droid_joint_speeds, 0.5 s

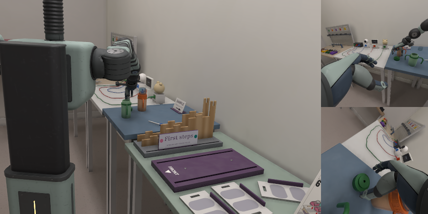R joints 103 -6 -13 53 -20 -11 3, 698 -152 61, -1 0 -100, 96 27 0, 68, tips 13 -1 104, 20 80 105, 5 80 105, -8 34 55. L joints 130 43 6 95 -34 -22 -21, 548 203 200, -10 -71 -70, -95 28 -14, 56, tips 13 -5 104, 20 -73 106, 5 -74 105, -9 -34 56. Torso joints 753. Base. Camera -948 -432 516, 96 5 -28, 7 -100 5

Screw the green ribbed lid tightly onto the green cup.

[-0.04, 0.01, 0.00, -0.03, 0.01, 0.01, 0.00, 0.15, 0.000, 0.000, 0.000, 0.000, 0.000, 0.000, 0.000, 0.000, 0.000, 0.000, 0.000, 0.000, 0.00, 0.00, 0.00, 0.00, 0.00, 0.00, 0.00, 0.30, 0.000, 0.000, 0.000, 0.000, 0.000, 0.000, 0.000, 0.000, 0.000, 0.000, 0.000, 0.000, 0.000, 0.000, 0.000, 0.000]
